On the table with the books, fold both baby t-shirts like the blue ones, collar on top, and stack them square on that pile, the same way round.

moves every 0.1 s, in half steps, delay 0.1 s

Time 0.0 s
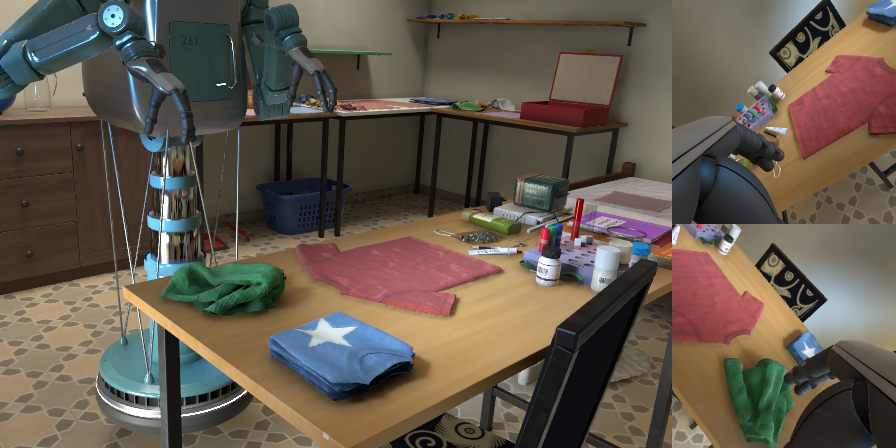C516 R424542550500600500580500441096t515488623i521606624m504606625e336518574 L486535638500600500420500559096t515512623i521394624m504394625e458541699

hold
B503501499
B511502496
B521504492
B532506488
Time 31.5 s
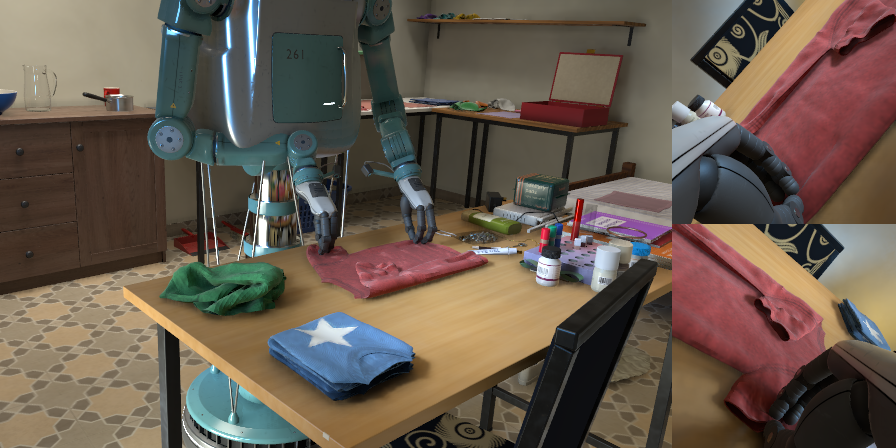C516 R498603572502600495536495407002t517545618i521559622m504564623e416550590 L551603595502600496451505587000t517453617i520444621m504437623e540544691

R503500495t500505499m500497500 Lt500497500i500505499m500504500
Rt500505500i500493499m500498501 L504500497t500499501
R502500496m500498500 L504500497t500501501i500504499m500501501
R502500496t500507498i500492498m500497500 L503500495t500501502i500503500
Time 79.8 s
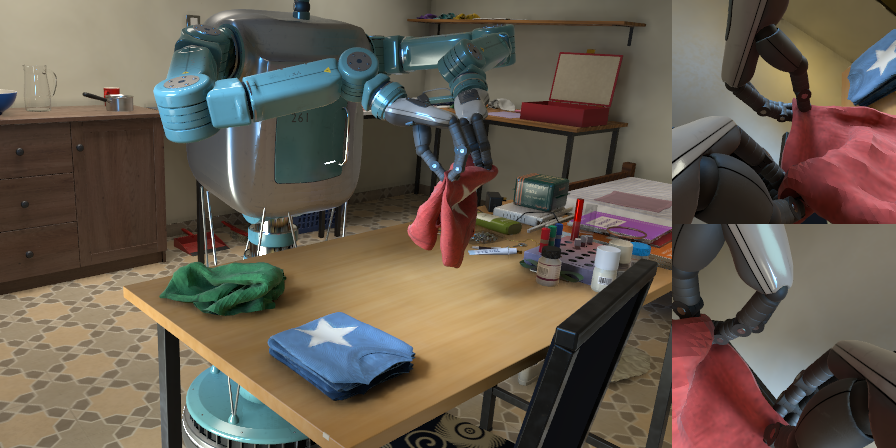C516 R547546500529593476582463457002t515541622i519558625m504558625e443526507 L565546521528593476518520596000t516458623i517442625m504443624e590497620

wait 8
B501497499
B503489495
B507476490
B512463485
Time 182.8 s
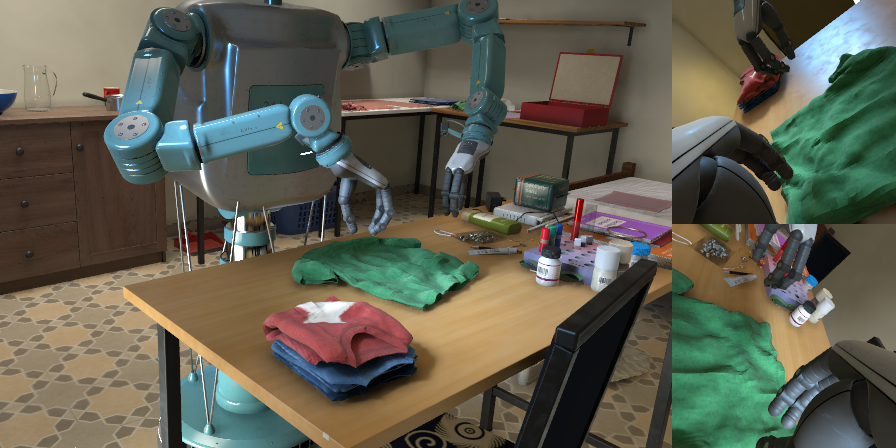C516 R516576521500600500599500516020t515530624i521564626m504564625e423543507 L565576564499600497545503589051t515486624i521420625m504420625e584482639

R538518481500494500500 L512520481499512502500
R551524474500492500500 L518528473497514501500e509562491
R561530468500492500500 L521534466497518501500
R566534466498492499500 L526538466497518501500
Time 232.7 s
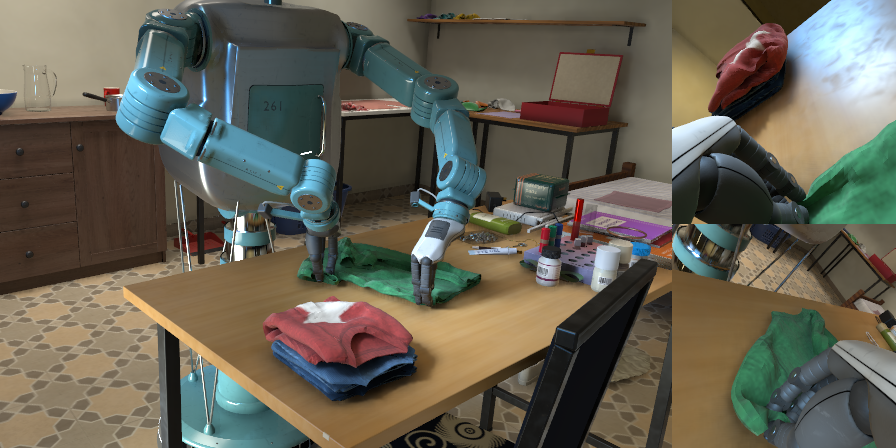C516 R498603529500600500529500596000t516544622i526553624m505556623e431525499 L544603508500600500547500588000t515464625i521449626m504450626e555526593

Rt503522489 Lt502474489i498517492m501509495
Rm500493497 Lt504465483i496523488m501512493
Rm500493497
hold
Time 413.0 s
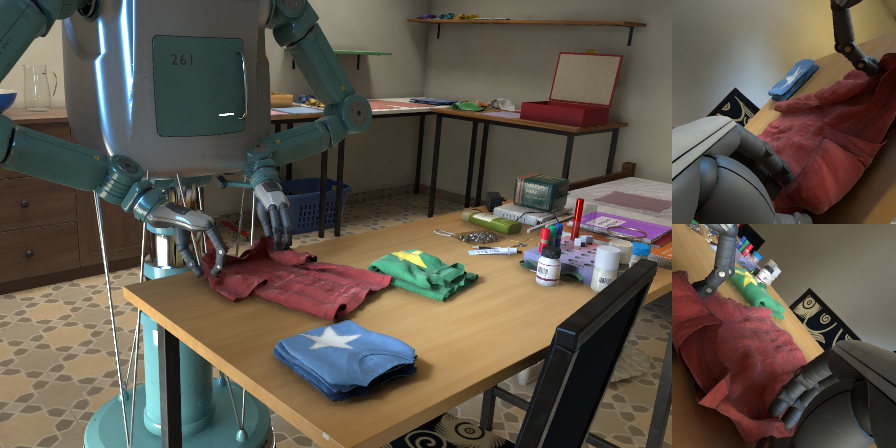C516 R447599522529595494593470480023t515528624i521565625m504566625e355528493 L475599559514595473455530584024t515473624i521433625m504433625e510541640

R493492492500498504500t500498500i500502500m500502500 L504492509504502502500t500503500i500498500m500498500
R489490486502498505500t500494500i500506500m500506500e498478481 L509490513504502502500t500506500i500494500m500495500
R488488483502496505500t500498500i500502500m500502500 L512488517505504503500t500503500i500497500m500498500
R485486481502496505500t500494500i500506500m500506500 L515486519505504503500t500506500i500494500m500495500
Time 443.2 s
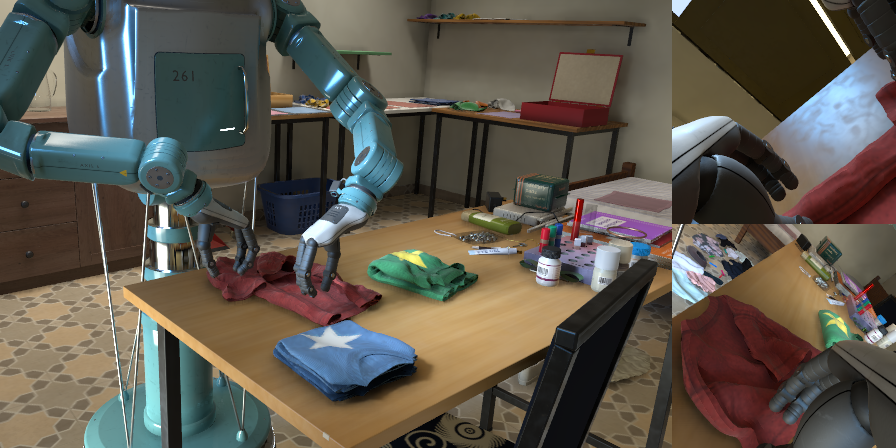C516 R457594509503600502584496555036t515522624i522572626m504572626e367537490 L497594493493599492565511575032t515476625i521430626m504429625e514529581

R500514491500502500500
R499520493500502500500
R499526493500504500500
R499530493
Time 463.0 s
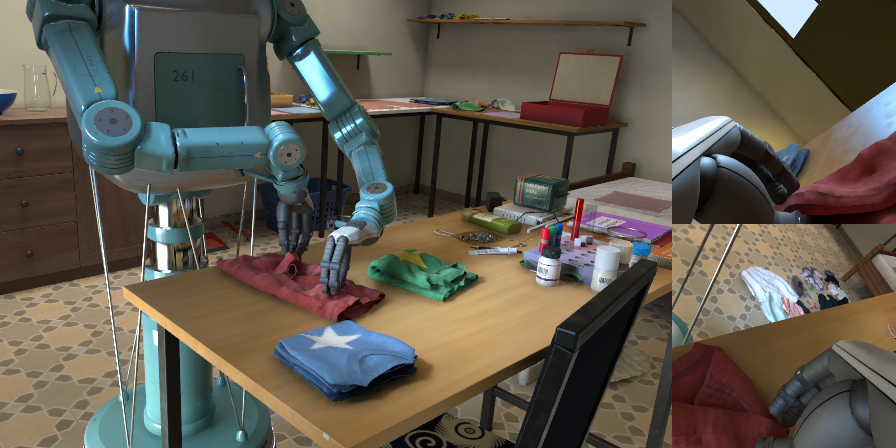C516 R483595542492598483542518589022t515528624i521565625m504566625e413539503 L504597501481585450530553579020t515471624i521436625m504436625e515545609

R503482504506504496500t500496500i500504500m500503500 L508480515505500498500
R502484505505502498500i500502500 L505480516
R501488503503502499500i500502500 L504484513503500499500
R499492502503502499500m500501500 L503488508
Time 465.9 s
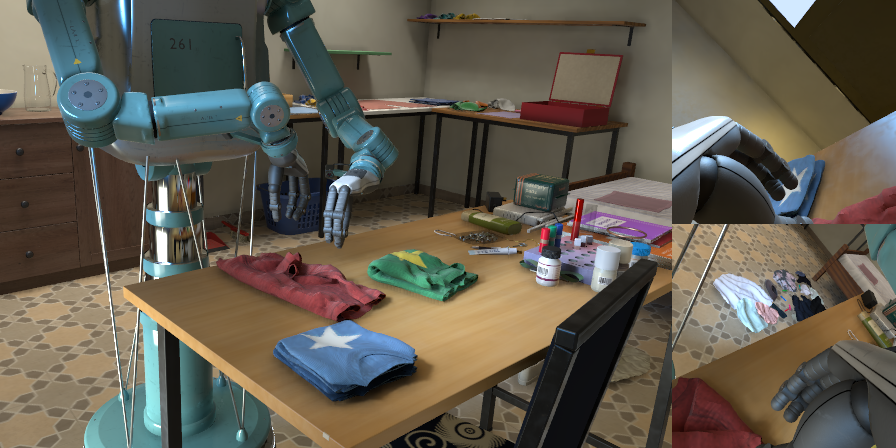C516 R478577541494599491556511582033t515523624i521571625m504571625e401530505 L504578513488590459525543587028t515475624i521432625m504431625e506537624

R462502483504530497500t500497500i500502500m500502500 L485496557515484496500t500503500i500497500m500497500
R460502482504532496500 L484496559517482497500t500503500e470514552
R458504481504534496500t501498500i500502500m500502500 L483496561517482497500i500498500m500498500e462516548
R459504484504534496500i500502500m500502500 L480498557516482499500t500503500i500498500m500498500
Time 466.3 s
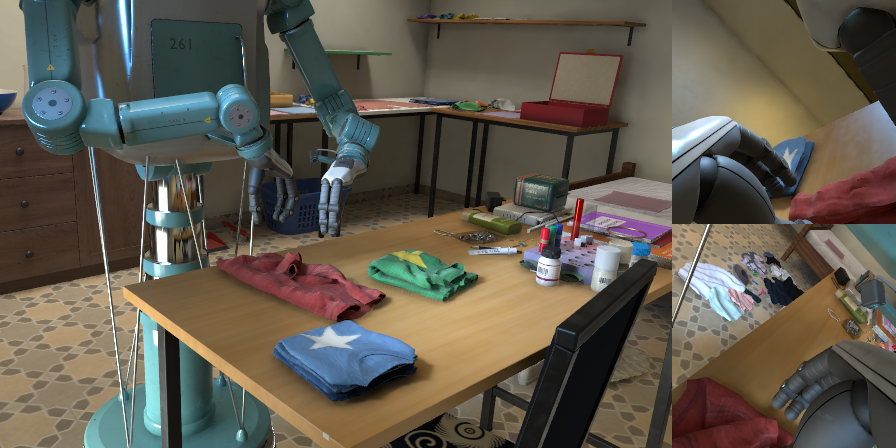C516 R470578537495600495573507568038t515520624i521573625m504573625e387533503 L501578526495595468516532593034t515478624i521429625m504429625e500540636

R459504484504534496500t500498500i500502500m500502500 L480498553514482498500i500497500m500497500
R461504485502534496500t500498500 L479498546513484497500t500502500
R462504486502534496500t500498500i500502500m500502500 L476498539512486499500t500502500
R467504490502534496500 L471502535511486501500
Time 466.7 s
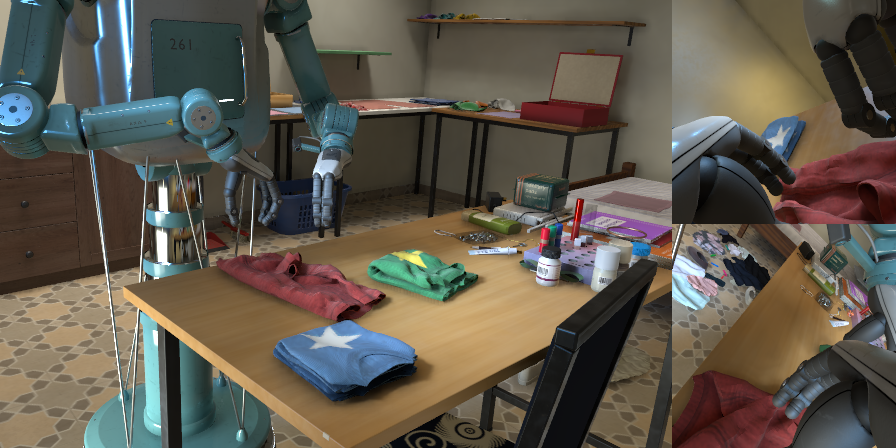C516 R462578534497600498588503548042t515518624i521575626m504575625e373535505 L497577537499597477504523597039t515480624i521426625m504426625e492542643

R470506494502532496500t500499500 L471504530509486500500i500499500m500499500
R475506496502528496500t500499500 L468508529509486500500
R480506499501526498500 L466510528509484500500t500501500
R486506502498526499500 L464512527509484500500
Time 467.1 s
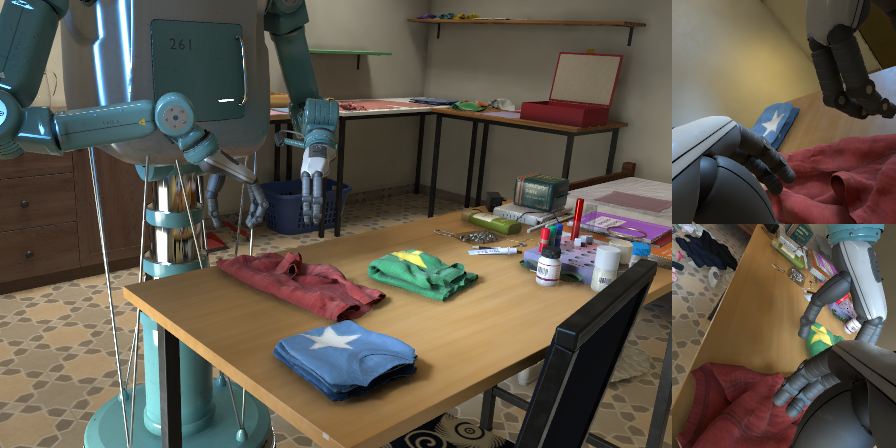C516 R457579533499600500596501529045t515517624i521577626m504577625e365536508 L491578543501599483495517598041t515481624i521425625m504425625e485543646

R488508505498524499500 L462516528508484502500i500499500m500499500
R489512508501524498500 L460518527508484502500
R489516508501524498500 L461520525508484502500t500501500
R488518510500526500500 L462520523506484501500
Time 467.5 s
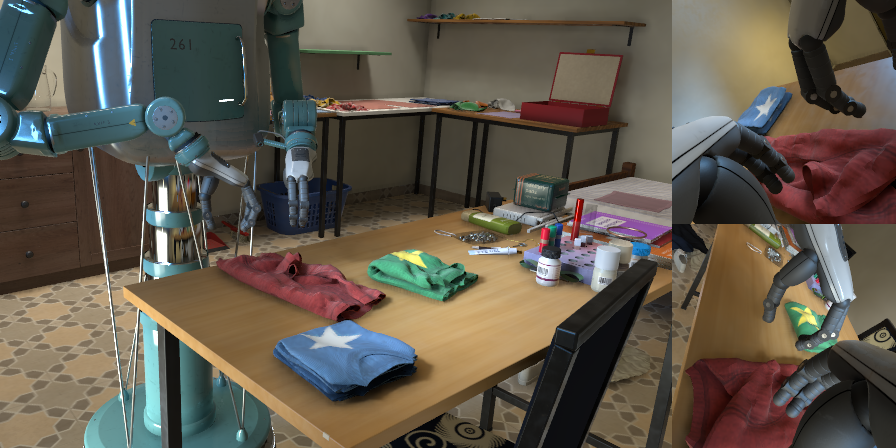C516 R454582534500600500600500509045t515517624i521577626m504577625e359539517 L483582550501599490481510598042t515482624i521424625m504424625e470544650

R489518508498526499500 L462520523506484501500
R489520508498524499500 L464520522506486501500e453492513
R489520508500522500500 L468520520506486501500i500499500e476492513
R489520508500522500500 L470520516506488501500e492494512
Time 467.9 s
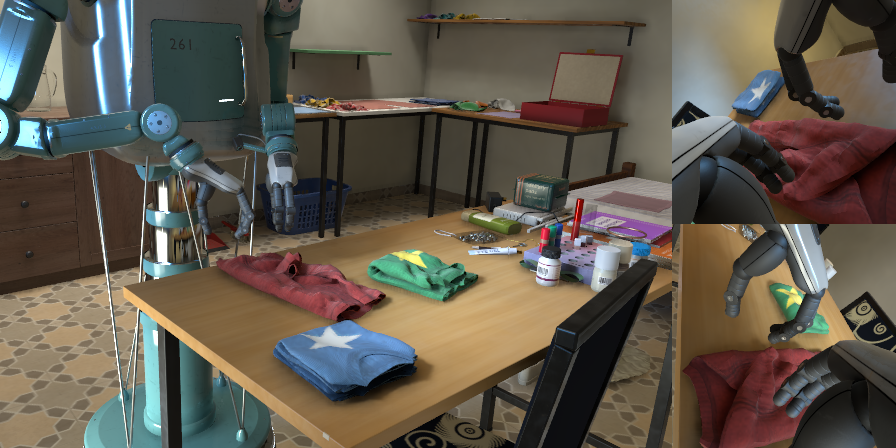C516 R451586535501600500600499491045t515517624i521577626m504577625e355541525 L475586555501600494471506595043t515482624i521424625m504424625e460543653

R492518507500520500500 L472518515504490502500e497496510
R493516505500516500500 L478514513504492502500e498498508
R496514504500514500500 L481512511504492502500e497498505
R496510504498510499500 L486508506e501498503
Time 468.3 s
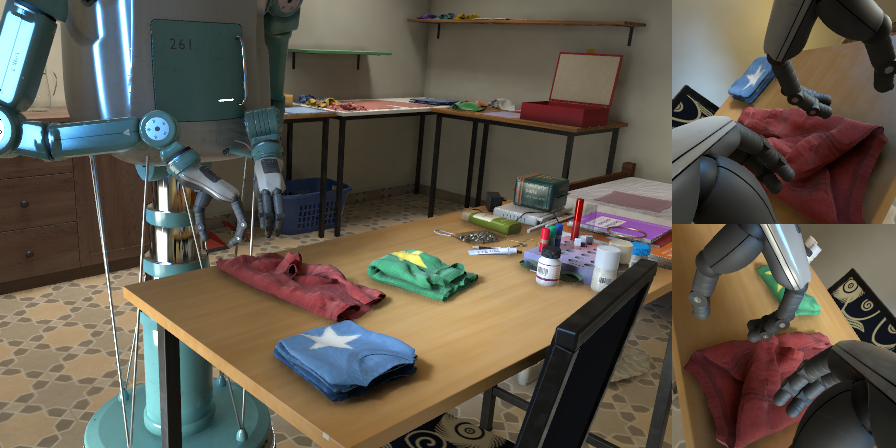C516 R450589537501600500597499478045t515517624i521577626m504577625e353543532 L469589558501600497464503593044t515482624i521423625m504424625e459542655

R496506503498506499500 L491506504502496501500e505500503
R499504502 L496504503
hold
hold
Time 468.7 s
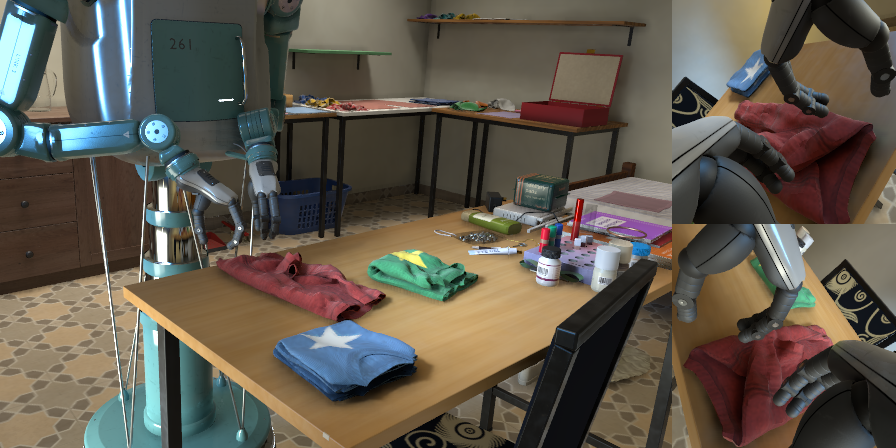C516 R449591537501600499596499474045t515517624i521577626m504577625e353543534 L468591559500600499461501592044t515482624i521423625m504424625e460542655

hold
R500504500 L500504500
R500510500 L501510498
R500520500 L501520498
R503528499 L501526498
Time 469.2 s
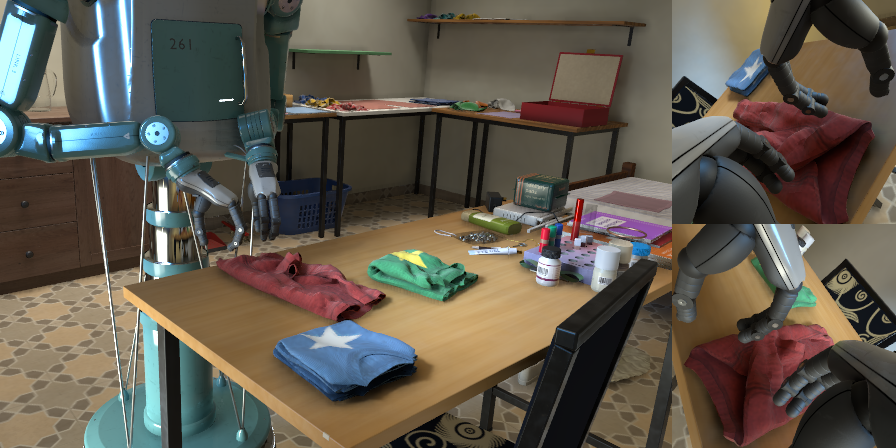C516 R449591537501600499596498474045t515517624i521577626m504577625e353543534 L468592559500600499461501592044t515482624i521423625m504424625e460542655

R503532499 L504532497
R503534499 L504534497502500501500
R501534498 L502532496
R501530498 L499530497
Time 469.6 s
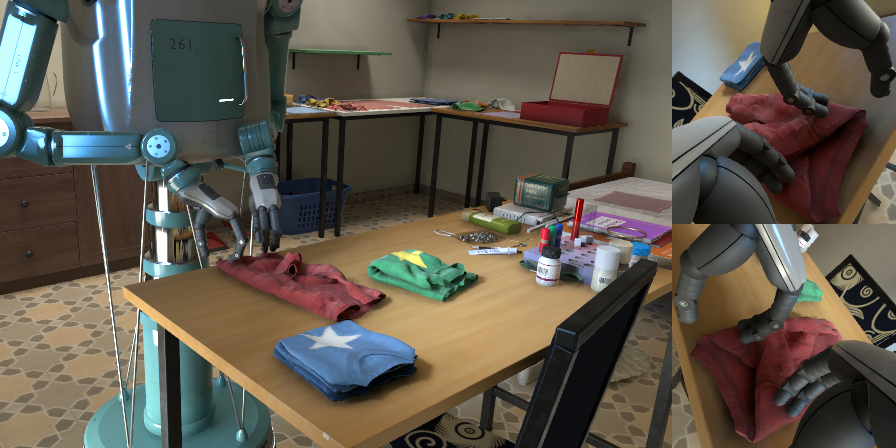C516 R450599537501600499596498474045t515517624i521577626m504577625e354543535 L468599558500600499461501592044t515482624i521423625m504424625e460543653

R500522500 L500524500
R502514501t500501500i500499500 L500514500t500499500i500502500m500501500
R502508501t500505500i500497500m500499500 L501508498t501496500
R503504499t500502500m500498500 L501506498t500498500m500501500
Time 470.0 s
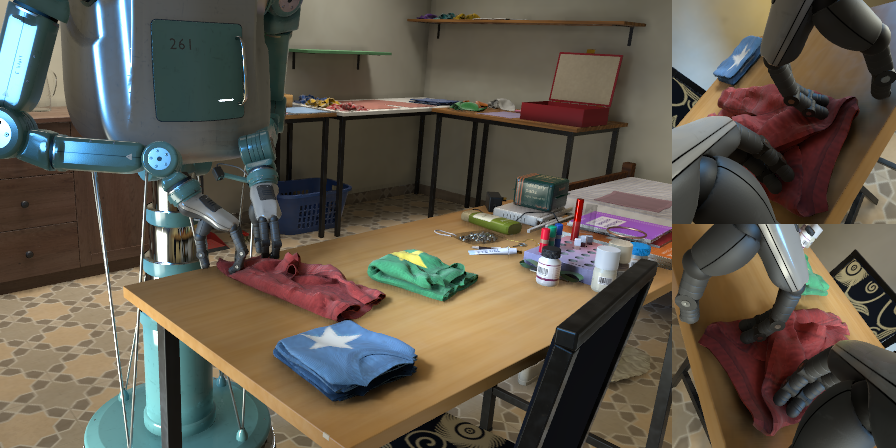C516 R450603537502600499596498474045t515517624i521576625m504577625e354544536 L468603558500600499461501592043t515482624i521424625m504424625e460543653

R503504499t500503500i500497500 L501506498t500497500i500502500
Rt501509499i500493499m500497500 Lt501491498i500506499m500502500
R501504498t500503500i500497500m500497500 L501506498t500498500i500503500m500503501
R503504499t500506499i500495499 Lt500494499i500504500m500501500
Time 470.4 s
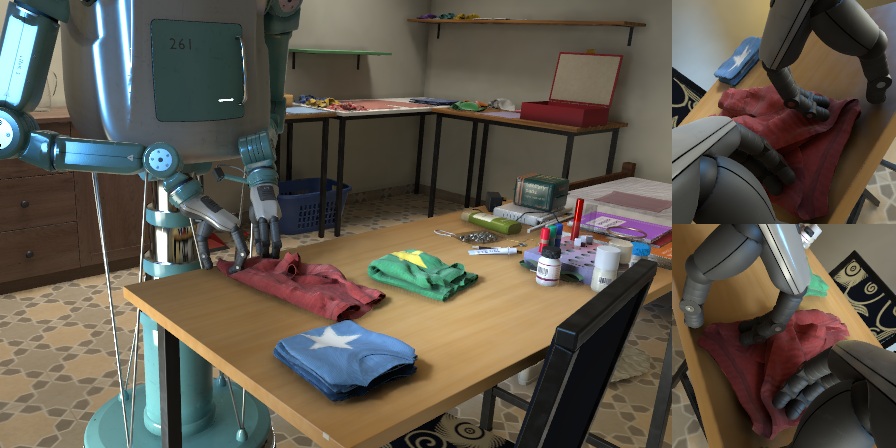C516 R451603537502600499596498474034t516524624i521572625m504573625e355544536 L469603557500600498461501592033t515476624i521428625m504427624e460543652

Rt499499500i500499500 L500504500t500502501i500499501m500500501
R500504500t500502500i500498500 L502506501t500498501i500503501m500503501
R500504500t501512497i500492498m500497499 L501506498
R501504498t502523493i499485496m500493498 Lt500495499i500503499m500501500
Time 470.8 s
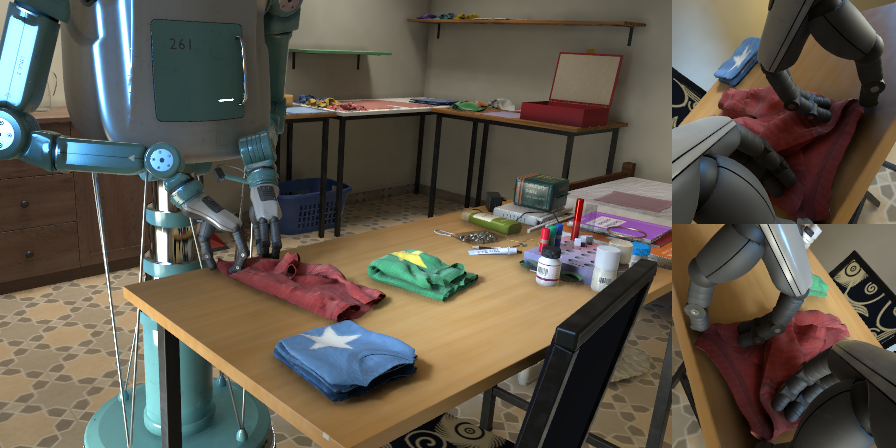C516 R451603537502600499596498474029t515526624i521569625m504571625e355544536 L469603556500600498461502592029t515475624i521431625m504431625e461544652

R501502498t503527490i499482494m501491497 L500506500t501482495i500510497m500505498
R503502499i499486496m501492498 L500506500t502473491i500517495m500508498
Rt501512495m500494499 Lt503474490i499517495m500509498
Rt501513495i500489497m500495500 L502504501t502483493i499512496m500507498
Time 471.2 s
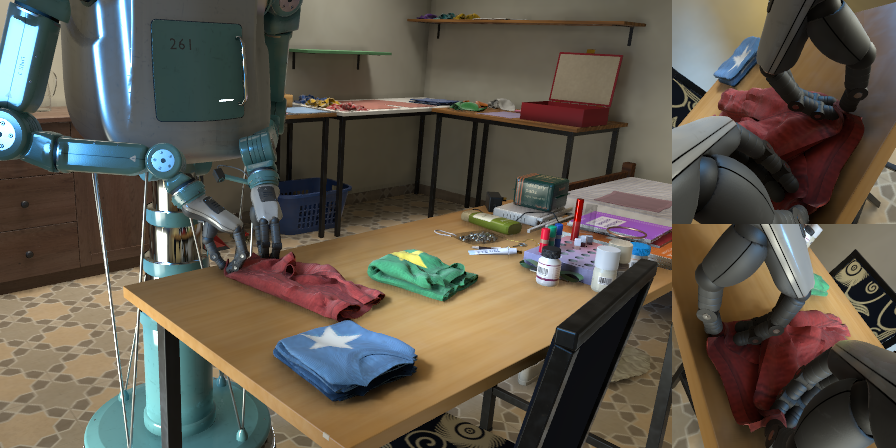C516 R452603536502600499596498474002t517543619i520559622m505562622e356544536 L469603556500600499461501592002t516457620i521442622m504437623e461544651

R503500499t501514494i500488496 L503504499i499511496m500505499
Rt501515494i500487496m500495499 Lt502486494i500512496m500505499
R504502500i500486496m500495499 L501502498t502485494i500513496
Rt501516493i499485495m500494499 L501504498t502484493i500514495m501505499
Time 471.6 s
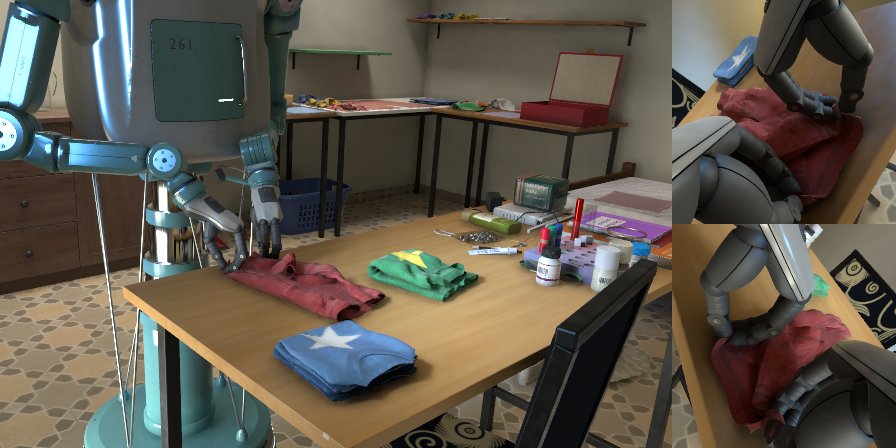C516 R452603536501600499596498474001t517543620i521559623m504559623e357544536 L469603555500600499461501592000t516456620i521442623m504442623e461544650

R503502499t501517493 L502504496t502483493i499515495m501505499e513502496
R504502497t501519492i499484494m500494498 Lt502482492m501506499e519502494
R504502497t502520491i500483493 L501504498t502481491i498516494m500506498
R504502497t502521491m500494498 L501506498t502480490i499517493
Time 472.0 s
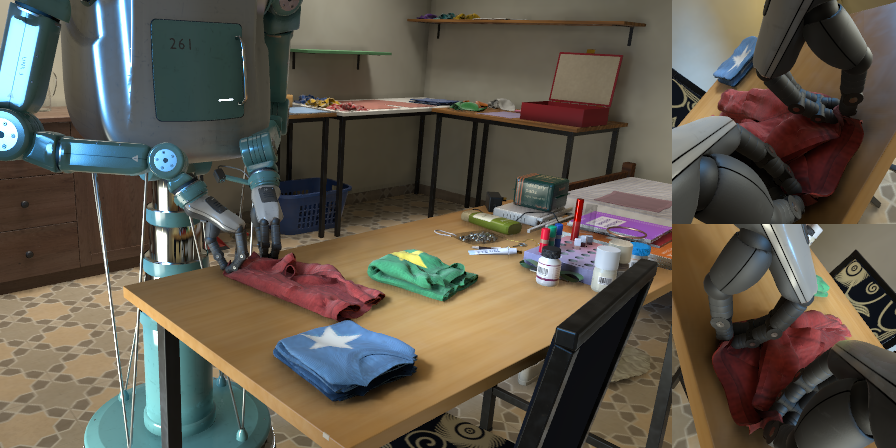C516 R453603536501600499596498474000t517543621i521558624m504557623e357544535 L470603555500600499461501592000t517457621i521442624m505443623e463544650

R504502500t501521490i499482493m501494498 L501506498t502479490m500506497
R504502500t501522490 L503506499
Ri498481492
Rt501523489m500494498 L500506500i498517493m500504499
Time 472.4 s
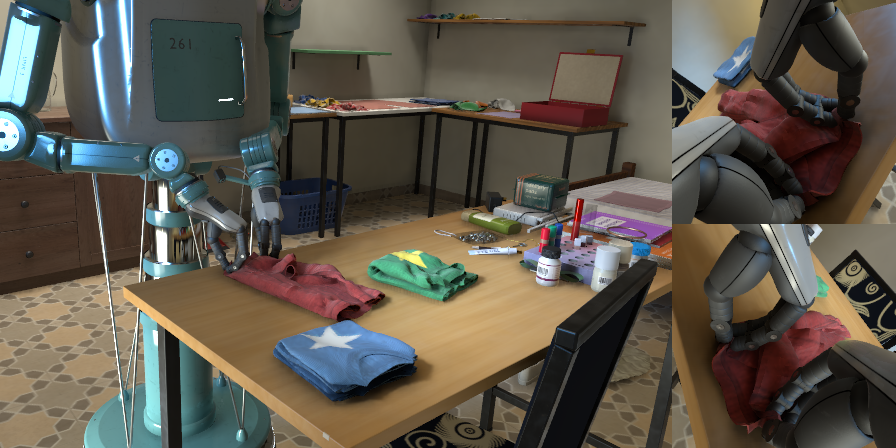C516 R453603536501600499596498474000t518543622i523558625m505556623e358544535 L470603554500600499461501592000t517456621i522443624m504447622e463544649

Ri497481492 Lt502479490
Rm500493497 Lt502478490i498518493
Rt501523489 Lm500503499
Ri495481492 L500506500t502477489i497518492
Rt502524489 Li496519492m500503499
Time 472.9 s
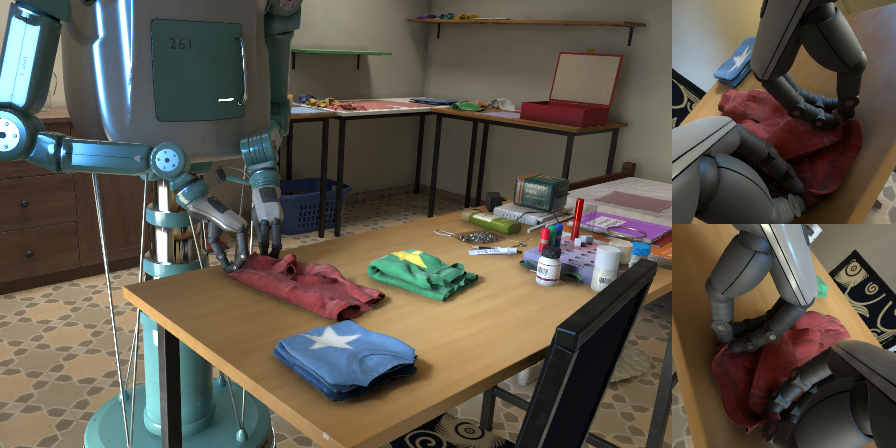C516 R454603536502600499596498474000t517543622i525557625m504553623e358545535 L470603554500600499461501592000t516455622i524443625m504449622e463544649

R500504500
Rt503524488i498479491m500495498 L501506503503500499500
Rm500494498 Lt505478489i499520491
R501500498 L502504501
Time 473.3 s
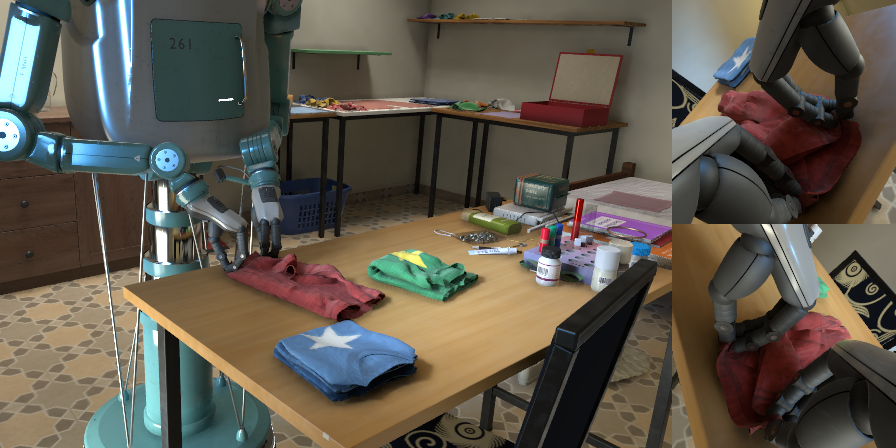C516 R454603536502600499596498474000t516544622i522557625m504553623e358545535 L470603554500600499461501592000t514455622i521443625m504450622e463544649

R503494499t503525487 L503498499
R504484496501502503500m501493497 L505486498504500502500t504478489m500503499
R509474491503502504500 L508474493
R513466488503502504500 L512466490502498501500i495519492
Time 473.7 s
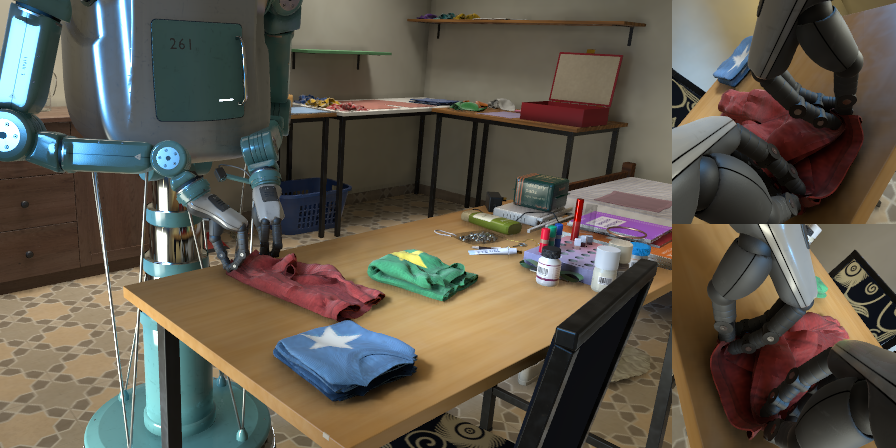C516 R454601536501600499596499473000t516544622i526554625m504553624e358545535 L470602554499600500461500592000t515453621i524444625m504450622e464545649

R514462489500500504500 L513462488502498501500
R515462487500500504500i493483492 L514462489504498502500
R516462486502502505500 L515464487t504481490m501505498
R517464484 L517464484504500502500i493512494e525506477
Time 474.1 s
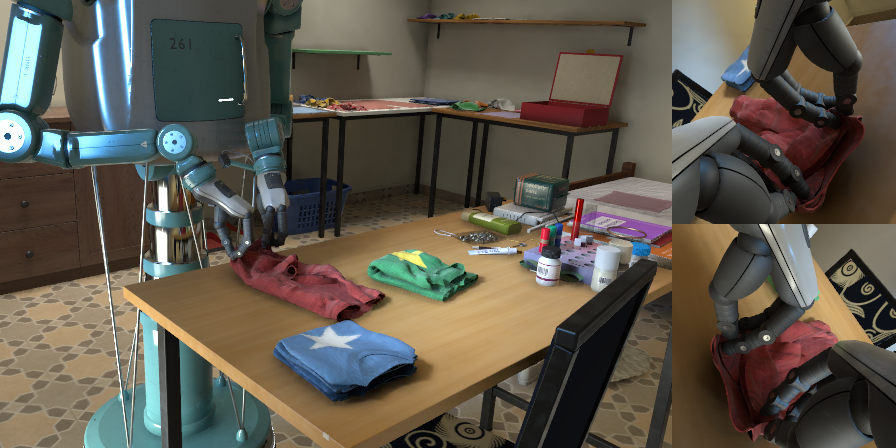C516 R457593533497600500596503472000t516544622i528552624m504553624e363545532 L473593551498600502460497592000t514447619i526451623m503448623e466546645

R518466482501502503500t504521489i492487494 L520464483504500500500t503488493e542506474
R521466479500500504500i492487494 L522464482504498500500t503491496e542506470
R525462477502500505500 L524464479504498502500t503492495i497508496
R528464476i494485492 L528466476505498503500
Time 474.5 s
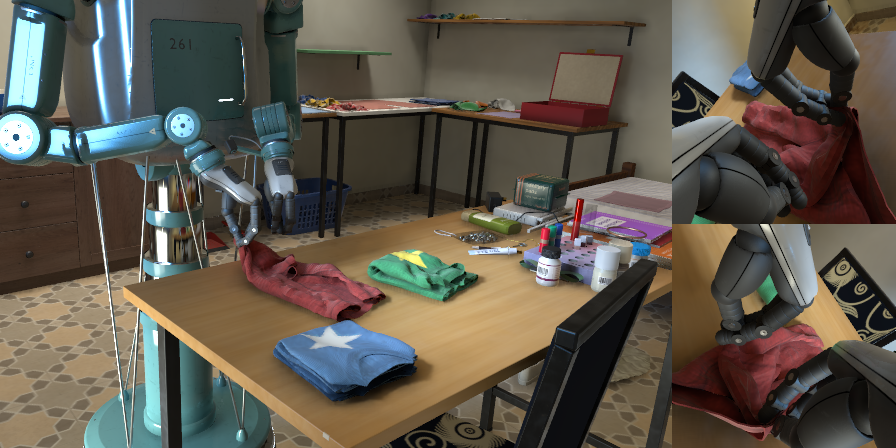C516 R461585529494600501596506472000t512550620i525552624m504554624e370545528 L478585548498600505459495591000t515441617i522455621m504449623e473547639

R529466474503502504500i495484492 L531466473t503491495m501506497e530502457
R530472470502502505500i497482491m501491495 L532470471505500503500i496506497e546498456
R535478470501502507500 L534478472505500503500t502492496i496505498e546496456
R536484469501502507500 L538484470505498503500t501499500i498502498m500503499e534494454
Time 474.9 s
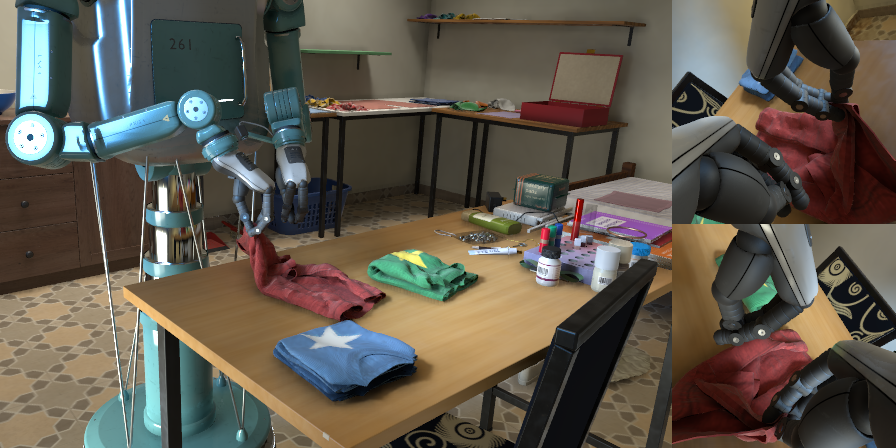C516 R467578523491600503595510471000t510550620i523553625m504555625e379544524 L484579542496600508459491591000t514441617i521455622m504449623e481547630

R538488468502502505500e548484466 L539488466507498504500t502506504i501500499m500501500e537492453
R541490462503500508500e551474452 L541490462507498504500t501513507i502494500m500498501e550486449
R534494468e544478462 L534494468507498504500t500517508i501492501m500497502e540486460
R519496485501500503500e521488484 L517498484t499516507i501493502
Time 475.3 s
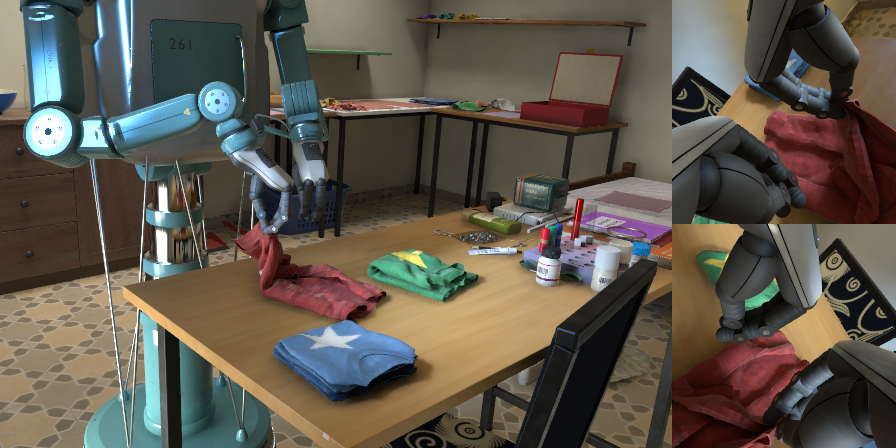C516 R475576516485599504594515470000t509550620i522553625m504556625e390540517 L492576535494599513458485590000t514441618i522453621m504449624e490544620

R503500499 Lt498517507i502494503
Lt498517506m500498501
Li502495503
Lt497516505i502495503
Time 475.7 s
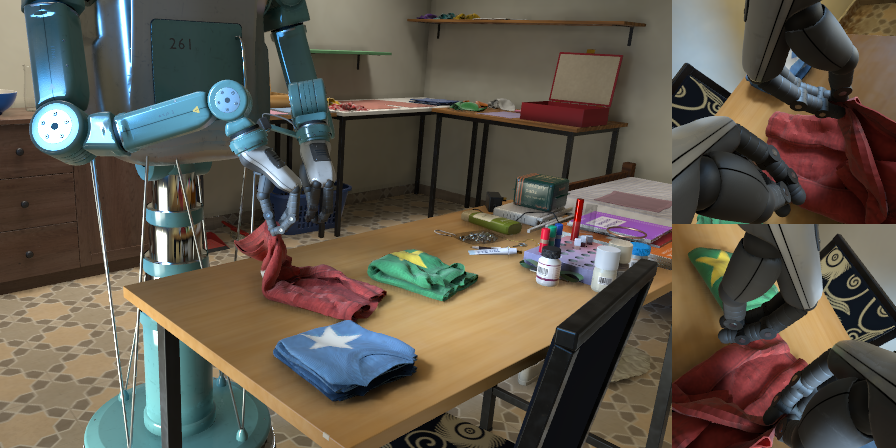C516 R476576515485599505594516470000t509550620i522553625m504556625e390540517 L493576535493599514458484589000t514441618i523451622m503448625e490544619

R500500500 Li502495503
Lt496516505i503495502
Li503495503m499498502
hold
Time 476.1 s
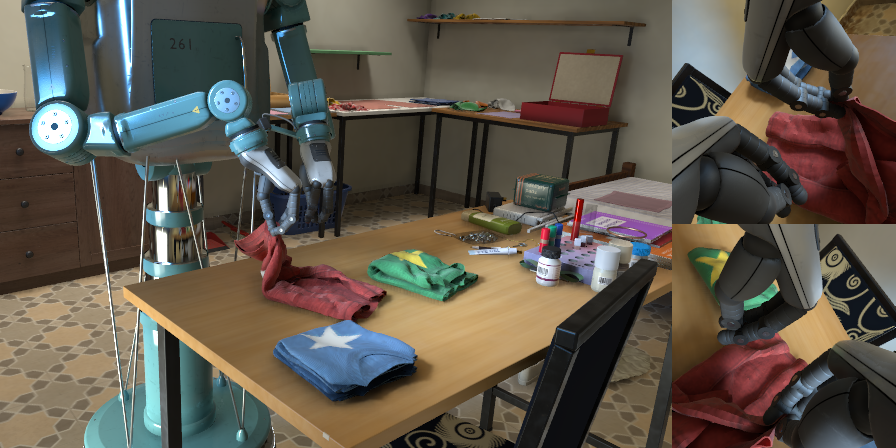C516 R476576515485599505594516470000t509550620i522553625m504556625e390540517 L493576534493599514458484589000t515443618i524451623m504449624e490544620

hold
hold
Lt496508502
Lt497503501i499501500
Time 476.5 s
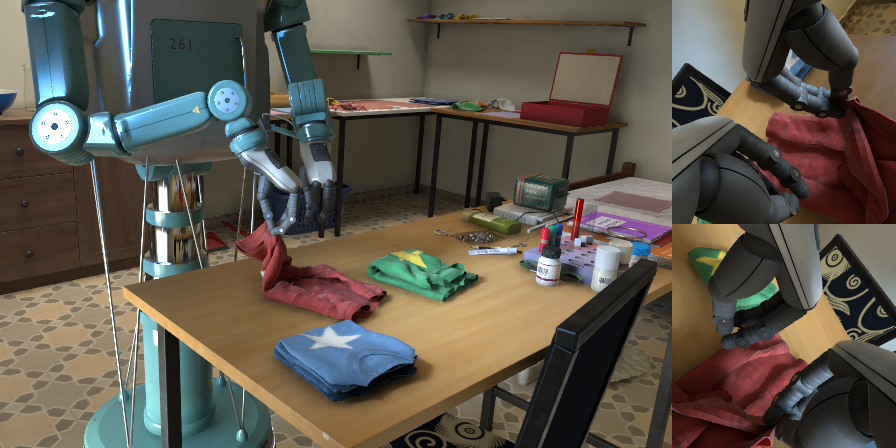C516 R477576515485599505594516470000t509550620i522553625m504556625e390540517 L493576534493599514458484589000t512455622i526447626m502447626e490544620

L499500502t498501500
R496500500500498500500 L496500504t499503501i498500500
R491502500500496500500 L491500509498502499500t499508501i498496500m501497500
R487504500499494497500 L486500515496504498500t499510501i498494500m500494501
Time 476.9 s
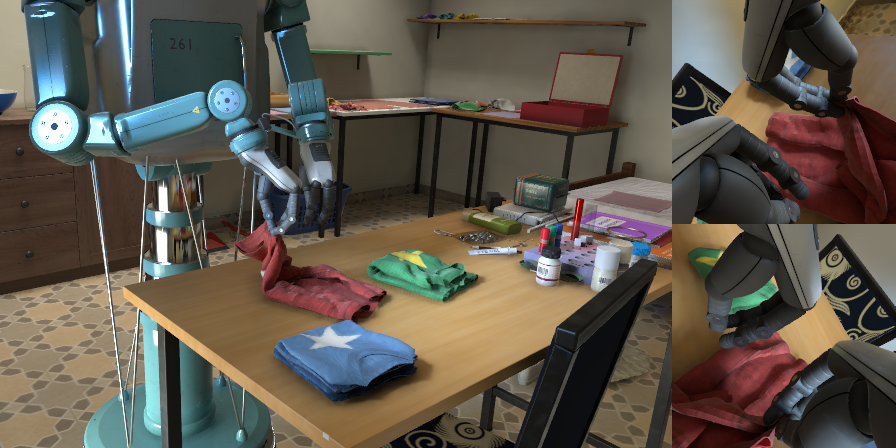C516 R476576515485599504594516471000t509550620i522553625m504556625e389540516 L493576535493599514458484589000t511458623i525447626m502446626e489544621

R483504503499492497500 L481502520496504498500t500506501i499496500m501496500
R479504503499490497500 L477500524495504497500t502508500i500493500m501494499
R477506502499488497500 L473502527495506497500t502503500i499496500m501497499
R475508501500488496500 L472502529495506497500t502507500i499492500m500492499
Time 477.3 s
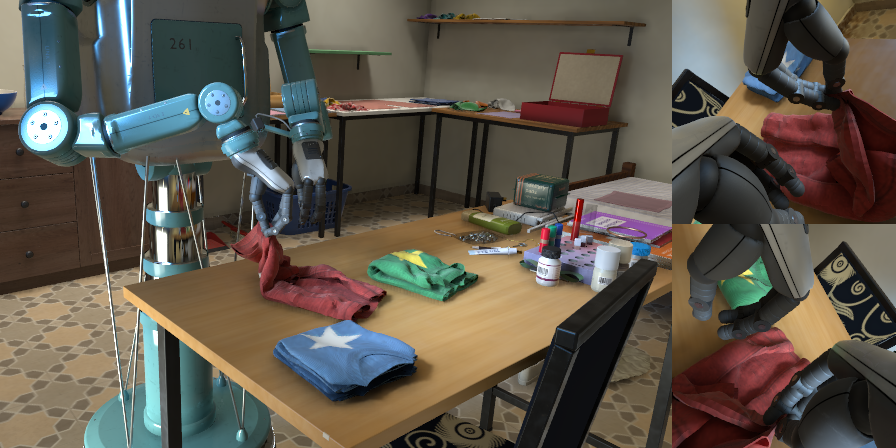C516 R472577515487599503596514477000t509550620i522553625m504556625e384540515 L488576539495599511461488591012t511467624i524440625m504440626e488545627

R476508504500490496500 L473502527495504497500t502502500i498497500m500497500
R479506503499492497500 L474502525495504497500t502507501i499493500m500493500
R480508504501492498500 L475502523496504498500t502503500i499497500m500497500
R482510504501494498500 L477504520496504498500t501507500i500494500m500494500
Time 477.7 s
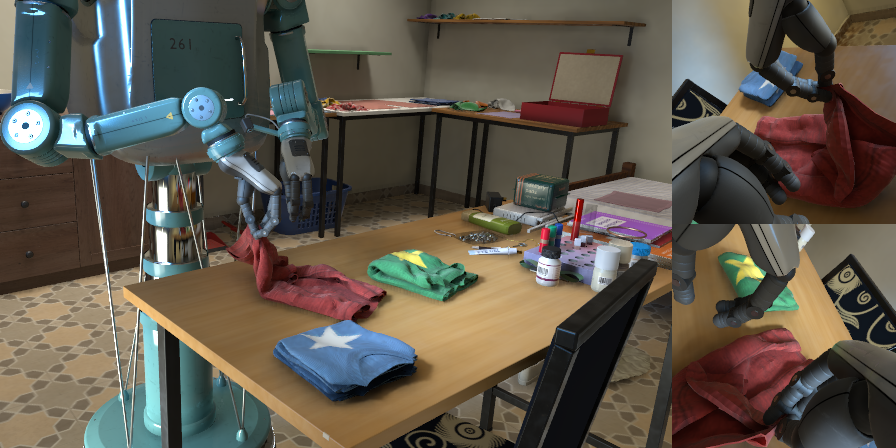C516 R467578516489599501598511484000t509550620i522553625m504556625e377540514 L483577545498600507464493593024t513473624i522434625m504434626e485545635

R482510504499496497500 L476508517496502498500t501502500i500498500m500498500
R483510507499496497500 L471512517496502500500t501505500i500495500m500495500
R482512509500496496500 L470514516496502500500t501503500
R483512507500496496500 L470516516496502498500t501505500i499495500m500495500
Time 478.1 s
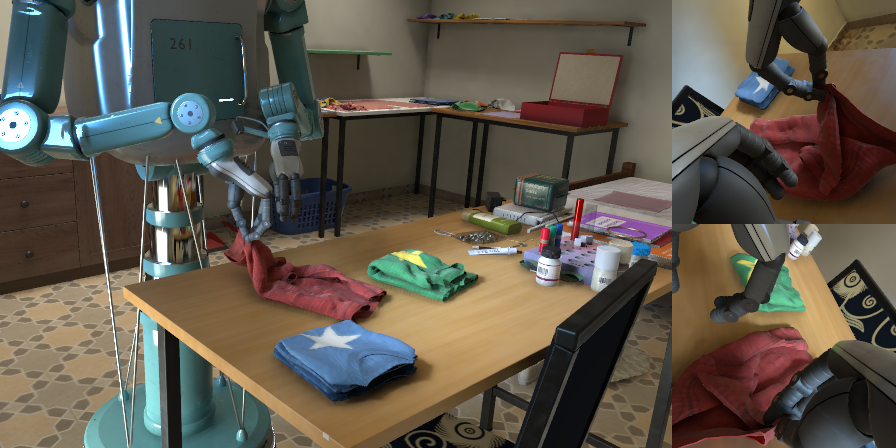C516 R464580517491600501599509487000t509550620i522553625m504556625e372540515 L477578548498600504465496594034t515478624i522429625m504429626e482545640

R483514507499496497500 L469518513496502498500t500503500
R485512508499496497500 L471520513496502498500t500504501i500496500m500496500
R485512508 L474520512t500503500
R488510505501498498500 L475516510498502499500t500503500i500497500m500497500
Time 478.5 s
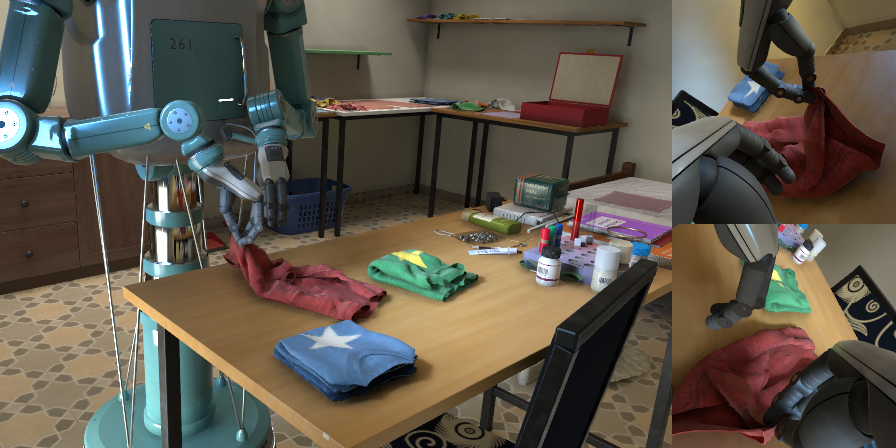C516 R460583519493600500599507490000t509550620i522553625m504556625e367540516 L471582551500600501467498594043t515482625i521424626m504424626e478545644

R491508504501498498500 L481512506
R492506503 L487510504497500501500
R495504502 L492506503
hold
